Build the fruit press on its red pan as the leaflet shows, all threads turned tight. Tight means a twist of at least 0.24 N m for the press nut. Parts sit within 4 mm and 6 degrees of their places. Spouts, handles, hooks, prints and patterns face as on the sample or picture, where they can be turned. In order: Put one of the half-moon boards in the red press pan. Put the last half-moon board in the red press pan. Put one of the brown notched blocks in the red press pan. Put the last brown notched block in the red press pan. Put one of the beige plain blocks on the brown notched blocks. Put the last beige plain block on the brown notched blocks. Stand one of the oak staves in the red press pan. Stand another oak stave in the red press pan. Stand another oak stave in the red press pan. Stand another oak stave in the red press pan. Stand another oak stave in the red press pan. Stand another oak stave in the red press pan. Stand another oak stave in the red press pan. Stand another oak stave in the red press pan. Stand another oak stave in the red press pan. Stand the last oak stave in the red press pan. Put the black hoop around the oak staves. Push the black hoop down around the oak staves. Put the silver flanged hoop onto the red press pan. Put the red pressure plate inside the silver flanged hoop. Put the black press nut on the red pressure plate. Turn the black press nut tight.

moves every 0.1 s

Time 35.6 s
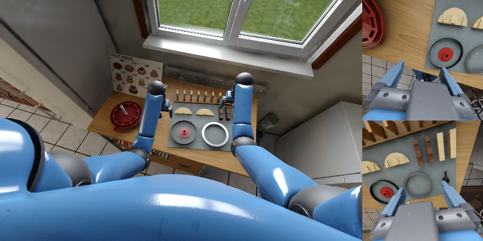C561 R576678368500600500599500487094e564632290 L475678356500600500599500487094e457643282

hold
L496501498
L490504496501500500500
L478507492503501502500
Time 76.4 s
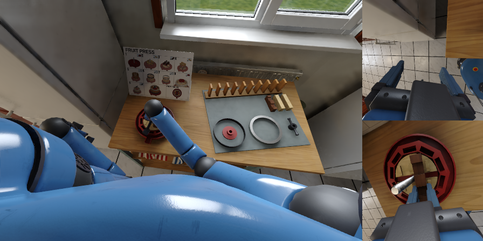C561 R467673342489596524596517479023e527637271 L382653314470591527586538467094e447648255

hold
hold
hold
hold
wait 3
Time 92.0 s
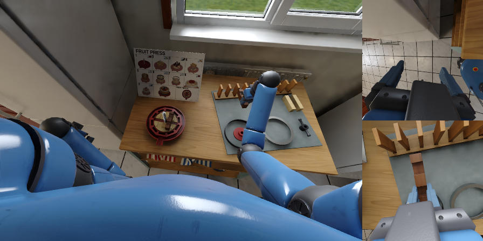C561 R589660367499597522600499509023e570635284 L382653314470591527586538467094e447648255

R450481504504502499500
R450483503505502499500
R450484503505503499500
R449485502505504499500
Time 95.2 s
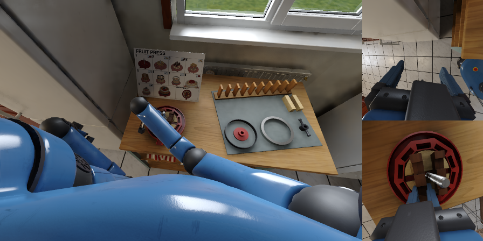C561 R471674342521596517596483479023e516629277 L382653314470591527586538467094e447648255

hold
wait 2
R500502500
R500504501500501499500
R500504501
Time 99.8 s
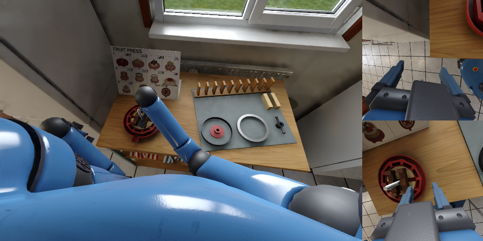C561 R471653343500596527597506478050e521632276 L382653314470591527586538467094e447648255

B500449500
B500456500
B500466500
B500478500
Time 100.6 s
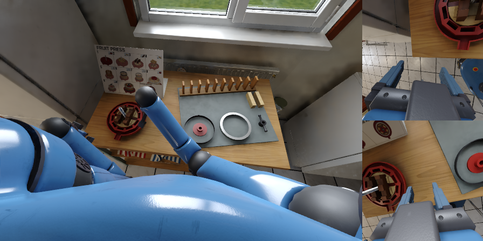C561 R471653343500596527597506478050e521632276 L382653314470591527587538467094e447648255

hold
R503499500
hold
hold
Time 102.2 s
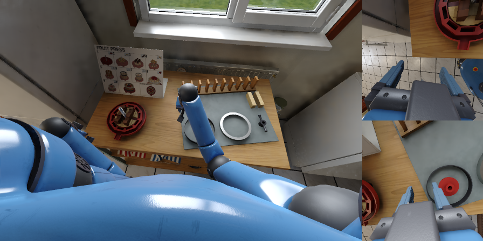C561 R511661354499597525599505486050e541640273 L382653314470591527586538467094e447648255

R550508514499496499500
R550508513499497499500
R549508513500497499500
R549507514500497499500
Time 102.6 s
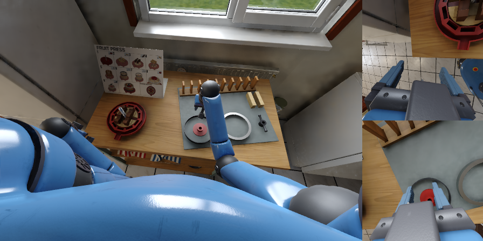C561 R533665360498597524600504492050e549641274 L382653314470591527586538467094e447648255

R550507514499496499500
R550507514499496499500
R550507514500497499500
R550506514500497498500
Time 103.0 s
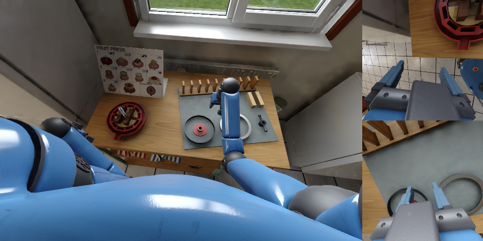C561 R556668366498597523600503497050e557639278 L382653314470591527586538467094e447648255

R550506514500497498500
R549506514500497499500
R549507514499497499500
R550507514499496499500
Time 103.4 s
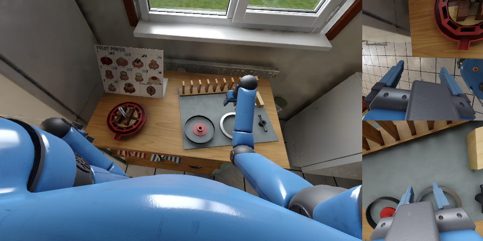C561 R578671372498598521600501502050e565636284 L382653314470591527586538467094e447648255

R550507514500496499500
R550507513500497499500
R550507513500498499500
R549506513500498499500
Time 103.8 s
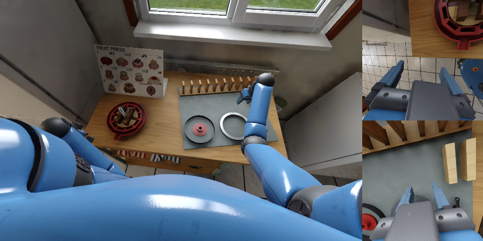C561 R597674377498598521600501507050e575629291 L382653314470591527586538467094e447648255

R545506512
R540506510
R529504507
R517501505
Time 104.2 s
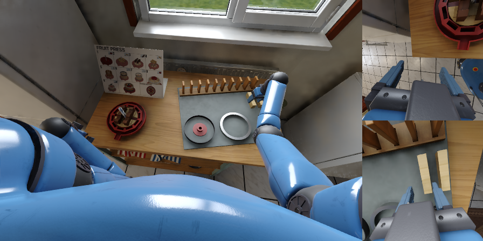C561 R617678382498598521600501509050e585620298 L382653314470591527586538467094e446648255

R507500502
hold
hold
hold
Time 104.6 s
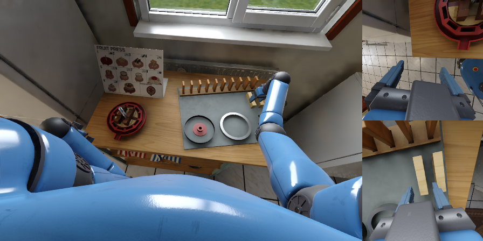C561 R619678383498598521600500508050e586619299 L382653314470591527586538467094e447648255

R500500500
hold
hold
R500504500
R500510500
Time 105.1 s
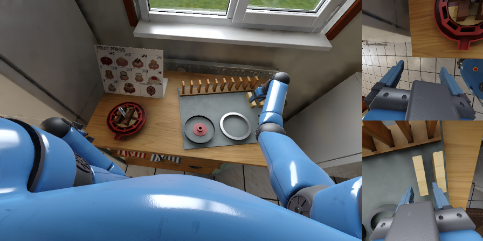C561 R619679383498598521600500508050e586619299 L382653314470591527586538467094e447648255

R500514500
R500516500
R500514500
R500509500
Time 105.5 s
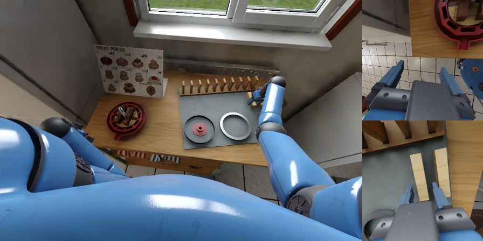C561 R619686383498598521600500508050e586618299 L382653314470591527586538467094e447648255

R500504500
hold
hold
R500499500500500500460
R500500500500500500460
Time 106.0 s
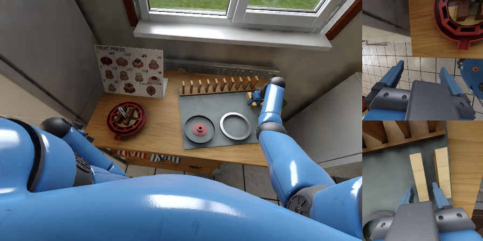C561 R619686383498598521600500508050e586618299 L382653314470591527586538467094e447648255

R500500500500500500460
R500499500500500500460
R500499500500500500470
hold
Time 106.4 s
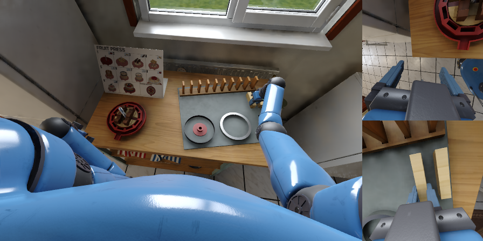C561 R619686383498598521600500508023e586618299 L382653314470591527586538467094e447648255

R500498500
R500493500
R500489500
R500488500
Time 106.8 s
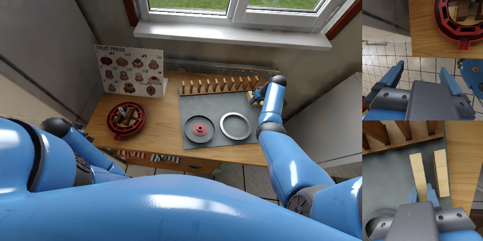C561 R619683383498598521600500508023e586618299 L382653314470591527586538467094e447648255

R500488499
R500493499
R500498500
hold
hold
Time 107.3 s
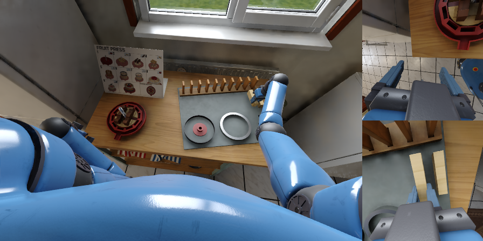C561 R619681383498598521600500508023e586619299 L382653314470591527586538467094e447648255

hold
B500508500
B500522500
R498498500500500499500 B500537500
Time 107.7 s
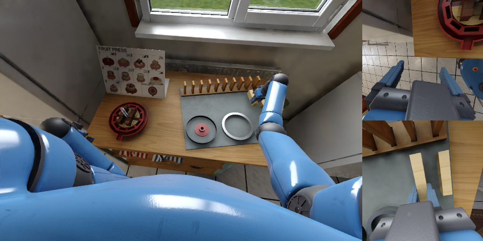C561 R618681383497598521600501508023e585619299 L381652314469591527586539467094e446648255

B500545500
B500546500
B500540500
B500528500
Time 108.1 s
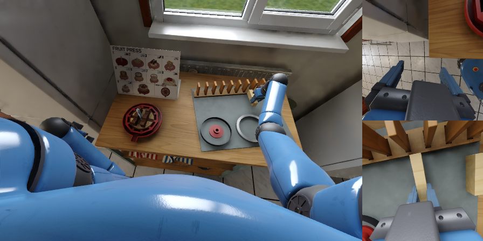C561 R621680383500598520600499508023e590619298 L383654314471592527587537467094e451648255

B500512499
hold
hold
hold
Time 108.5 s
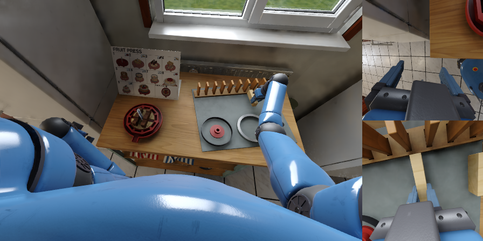C561 R619681383498598521600500508023e584619299 L382653314470591527586538467094e445648255

hold
R496498500
hold
hold
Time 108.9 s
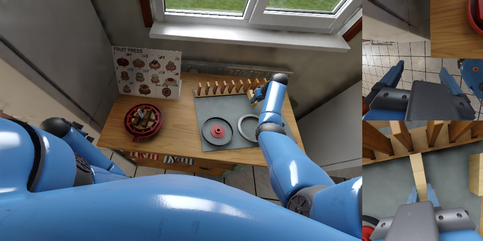C561 R620680383499598521600499508023e587619299 L383654314470592527587538467094e448648255

hold
hold
R491497499
R480495498500499500500
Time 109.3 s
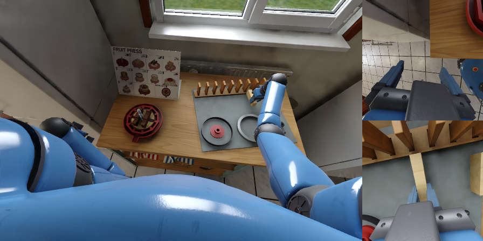C561 R616680383498598521600500509023e584620298 L382653314470591527586538467094e446648255

R465493495500497500500
R454491492500494501500
R448490489500491502500
R446490489499488502500
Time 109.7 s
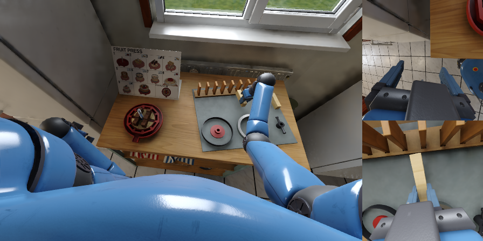C561 R596676379495598520598501519023e576628293 L382653314470591527586538467094e447648255

R446490490499487502500
R446489490499487502500
R445489491499487502500
R445488492499486502500
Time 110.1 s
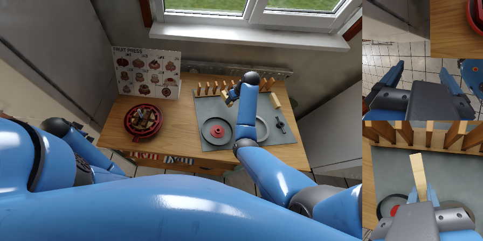C561 R572672375489598517592503539023e566633288 L382653314470591527586538467094e447648255

R445488492499486502500
R446487493499487503500
R446487494499487503500
R446488495499486502500
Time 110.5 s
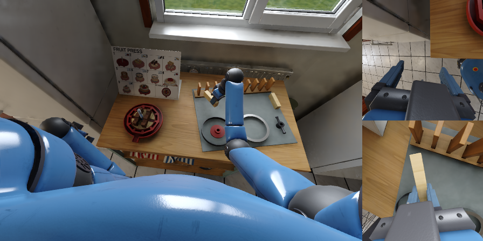C561 R551667373483598514584507555023e558634288 L382653314470591527586538467094e447648255

R446488495499486502500
R446487495499487502500
R446487495499487502500
R446489495498487501500
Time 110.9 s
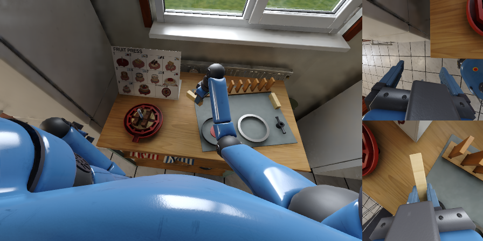C561 R524661370479597507568510572023e550631291 L382653314470591527586538467094e447648255

R446489495498487501500
R445490495499487502500
R445490494499486502500
R446491493498486502500
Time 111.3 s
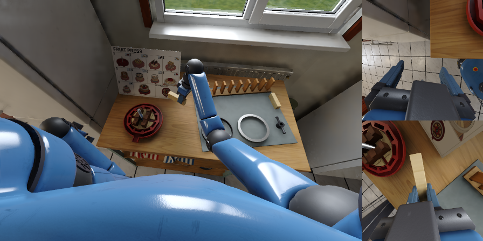C561 R499657368476597500552513585023e539626295 L382653314470591527586538467094e447648255

R446493492498487501500
R446495491499487501500
R446498490499487501500
R447500489498487501500
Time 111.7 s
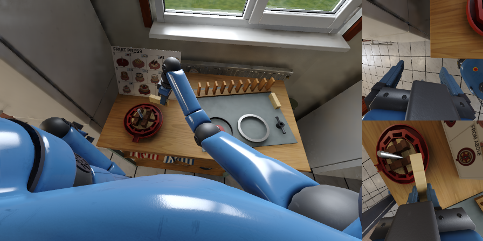C561 R475655364476597492533516593023e527618299 L382653314470591527586538467094e447648255

R448504487499489501500
R451508486499491501500
R460514487499494501500
R471518489500497501500
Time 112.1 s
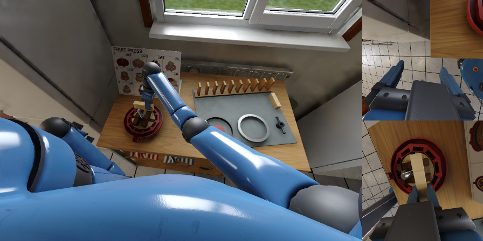C561 R456660358477596487522518596023e516610300 L382653314470591527586538467094e447648255

R486519494
R497515499
R501508500
hold
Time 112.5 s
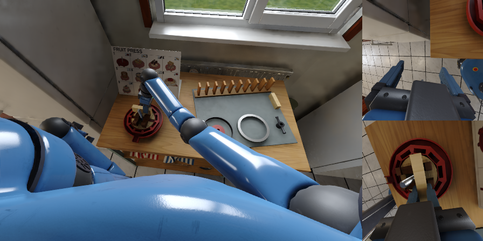C561 R453666357476596488521517596023e513610299 L382653314470591527586538467094e447648255

hold
hold
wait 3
R500502500
R500504500500500501500
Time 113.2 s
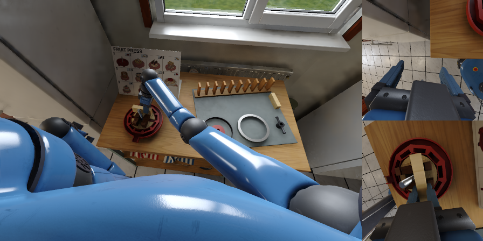C561 R453667357476596488521518596023e514610299 L382653314470591527586538467094e447648255

R500503500
R501503500
R501502501
R501501502501500500500
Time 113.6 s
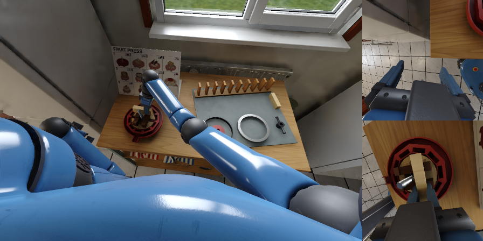C561 R453668357475596488521517596023e514610299 L382653314470591527586538467094e447648255

R500501501505500499500
R500502499509500498500
R499503497510500498500
R499503496510500498500
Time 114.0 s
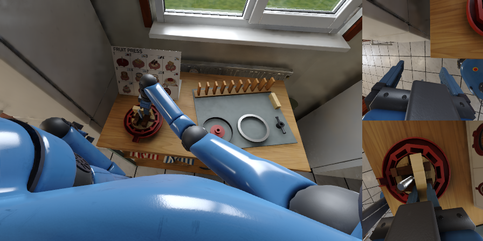C561 R453669357478598500522504598023e515616294 L382653314470591527586538467094e447648255

R500502497506500498500
R500501499502500499500
hold
R500500500
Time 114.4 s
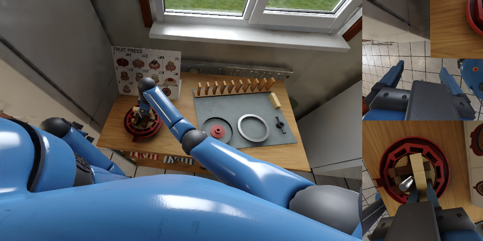C561 R453670357480598504522500598023e515618291 L382653314470591527586538467094e447648255

R500500500
hold
R500499500501500500511
hold
hold
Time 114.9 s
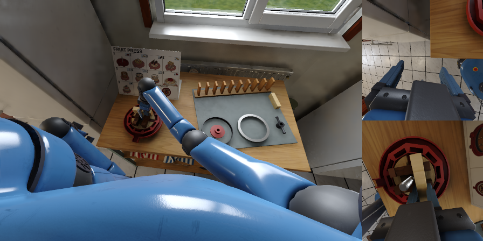C561 R453670357480598505522500598023e515618291 L382653314470591527586538467094e447648255

hold
hold
hold
hold
R500495499
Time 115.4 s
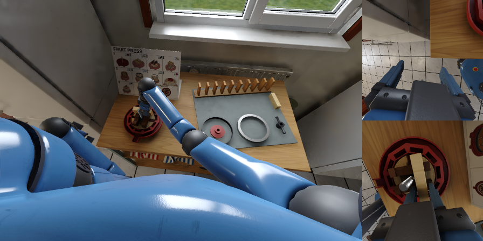C561 R453669357480598505522500598034e515618291 L382653314470591527586538467094e447648255

R500488499500500500516
R500479500
R500473500
R500471500
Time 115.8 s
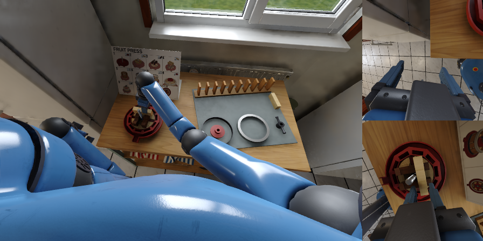C561 R453660357479598505522499598038e514618292 L382653314470591527586538467094e447648255

R500473500
R500480500499500500500
R500488500
R500494500
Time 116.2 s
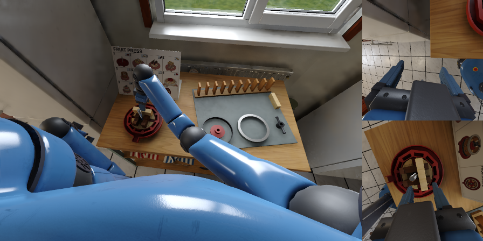C561 R453652357479598504522500598050e513615293 L382653314470591527586538467094e447648255

hold
hold
hold
B500492500
B500478500
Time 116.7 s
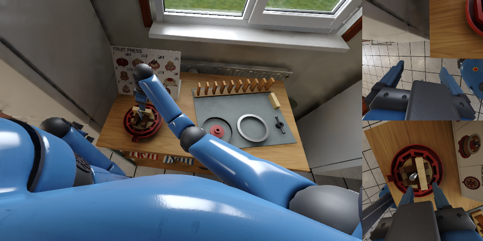C561 R454652356480598504522500598050e514615293 L383654314471592527587538467094e447648255

B500463500
B500452500
B500445500
B500443500
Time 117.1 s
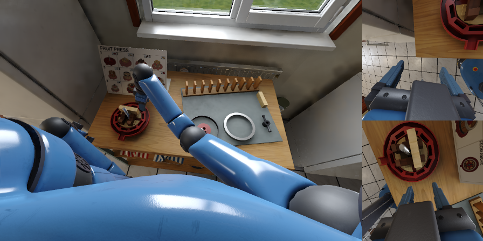C561 R453652357479598504522500598050e509615294 L382653314470591527586538467094e443648256

B500446500
B500454500
B500465501
B500478500
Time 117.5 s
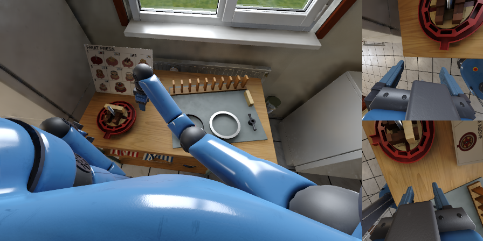C561 R453652357479598504522500598050e511615294 L382653314470591527586538467094e444648255

hold
hold
hold
hold
